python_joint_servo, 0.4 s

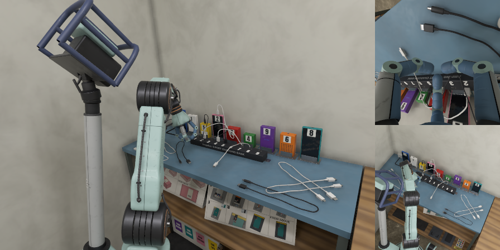R joints -39 10 85 -26 84 7, 421 201 88, 8 -33 -94, 80 58 -14, 15, tips 0 -15 133, 13 8 132, -13 8 133. Torso joints 69. Base. Camera -293 -459 527, 69 64 -34, 65 -75 -11
arm.servo_j([-0.681, 0.180, 1.491, -0.460, 1.463, 0.122])
arm.gripper.move(0.015)
arm.move_thumb(0.000, -0.015, 0.133)
arm.move_index(0.013, 0.008, 0.132)
arm.move_middle(-0.013, 0.008, 0.133)
torso.move(0.069)
base.move(0.000, 0.000, 0.000)

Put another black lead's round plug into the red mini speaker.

arm.servo_j([-0.722, 0.367, 1.309, -0.330, 1.752, -0.176])
arm.move_index(0.013, 0.007, 0.132)
